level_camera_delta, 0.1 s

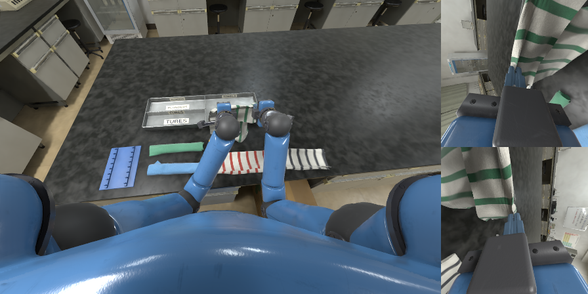R 163 474 480, -7 50 86, -5 -86 50, 2. L 7 474 466, -7 51 86, 4 86 -50, 2. Base. Head 0 60. Camera 1489, 0 87 50, 100 0 0

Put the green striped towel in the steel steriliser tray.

R498519514497500500501 L498519515497500499501
